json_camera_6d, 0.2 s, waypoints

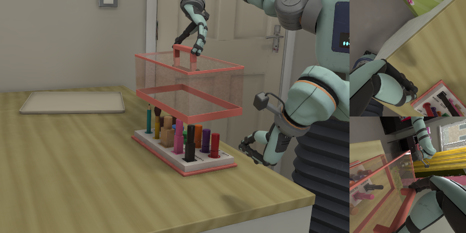R 27 -170 1055, -47 88 0, 48 25 -84, 81, tips 13 -16 100, 19 93 102, 4 92 104. L 140 61 834, -54 0 84, -13 -99 -8, 0, tips 10 -33 104, 18 -39 104, 3 -42 105. Base. Camera 1195, 4 -96 -27
{"right": {"position": [0.027, -0.170, 1.055], "rotation": [0.742, 0.391, 0.545, 0.482, 0.254, -0.839], "gripper": 0.081, "thumb": [0.013, -0.016, 0.100], "index": [0.019, 0.093, 0.102], "middle": [0.004, 0.092, 0.104]}, "left": {"position": [0.140, 0.061, 0.834], "rotation": [-0.832, 0.150, -0.534, -0.128, -0.989, -0.078], "gripper": 0.000, "thumb": [0.010, -0.033, 0.104], "index": [0.018, -0.039, 0.104], "middle": [0.003, -0.042, 0.105]}, "base": [0.000, 0.000, 0.000]}

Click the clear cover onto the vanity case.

{"right": {"position": [0.027, -0.148, 1.061], "rotation": [0.751, 0.361, 0.552, 0.494, 0.246, -0.834], "gripper": 0.081, "thumb": [0.010, -0.011, 0.101], "index": [0.017, 0.083, 0.105], "middle": [0.005, 0.087, 0.105]}, "left": {"position": [0.140, 0.061, 0.834], "rotation": [-0.832, 0.151, -0.534, -0.129, -0.989, -0.078], "gripper": 0.000, "thumb": [0.011, -0.036, 0.103], "index": [0.018, -0.040, 0.104], "middle": [0.003, -0.041, 0.104]}, "base": [0.000, 0.000, 0.000]}
